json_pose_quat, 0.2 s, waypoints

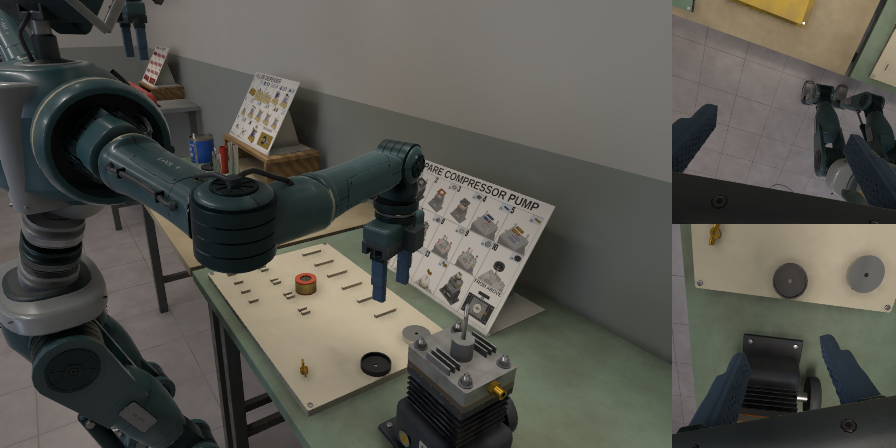R 388 -472 198, 0 0 -100, 97 25 -1, 61. L 283 396 512, 0 0 -100, 0 -100 0, 110. Base. Camera -95 -960 605, 55 73 -40, 80 -60 0
{"right": {"position": [0.388, -0.472, 0.198], "rotation": [0.001, -0.611, -0.792, 0.003], "gripper": 0.061}, "left": {"position": [0.283, 0.396, 0.512], "rotation": [0.000, 1.000, 0.001, 0.001], "gripper": 0.110}, "base": [0.000, 0.000, 0.000]}

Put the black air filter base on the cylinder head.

{"right": {"position": [0.391, -0.454, 0.145], "rotation": [0.001, -0.612, -0.791, 0.003], "gripper": 0.068}, "left": {"position": [0.283, 0.395, 0.512]}, "base": [0.000, 0.000, 0.001]}
